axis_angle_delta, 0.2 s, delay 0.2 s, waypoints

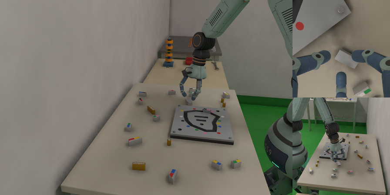R 310 -279 47, 15 4 -99, 18 -98 -1, 38, tips 0 -27 146, 24 14 146, -22 13 146. Base. Camera 574 731 484, -5 -91 -40, -100 5 0

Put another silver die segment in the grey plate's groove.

position: -0.1 -0.1 -0.2; rotation: 0.09 -1.00 0.01 4.1; gripper: 3.7; thumb: 0.0 0.0 0.1; index: 0.0 0.0 0.0; middle: -0.1 0.1 0.0
base: -0.1 0.0 0.0
